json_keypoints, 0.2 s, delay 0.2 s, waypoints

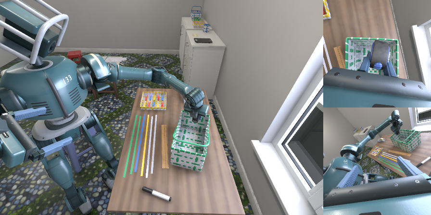R 383 -67 440, -27 89 -36, 92 13 -38, 110. L 465 530 165, -13 43 -89, 94 33 2, 32. Camera 821 -81 770, -56 54 -63, 69 72 1
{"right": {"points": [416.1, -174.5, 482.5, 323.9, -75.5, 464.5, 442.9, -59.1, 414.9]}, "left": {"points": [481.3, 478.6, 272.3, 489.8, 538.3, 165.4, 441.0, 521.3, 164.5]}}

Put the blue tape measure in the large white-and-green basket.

{"right": {"points": [415.6, -174.9, 482.2, 323.4, -75.9, 464.3, 442.4, -59.4, 414.6]}, "left": {"points": [479.8, 477.9, 192.1, 474.9, 532.9, 85.1, 455.8, 526.9, 84.7]}}
